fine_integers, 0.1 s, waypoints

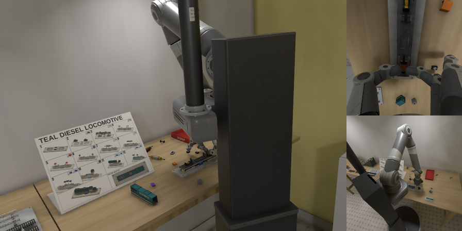R 364 -18 41, -1 1 -100, 91 41 0, 8, tips 0 -19 158, 30 108 171, 0 13 160, -30 96 176. Base. Camera -765 371 596, 94 -20 -29, -23 -97 -9
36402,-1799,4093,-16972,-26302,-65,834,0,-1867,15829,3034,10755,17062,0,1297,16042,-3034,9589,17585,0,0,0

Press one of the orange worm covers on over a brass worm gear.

36405,-1796,3281,-16946,-26280,-128,0,0,-1235,15511,3034,10910,16930,0,251,15559,-3034,9634,17554,22,0,-11
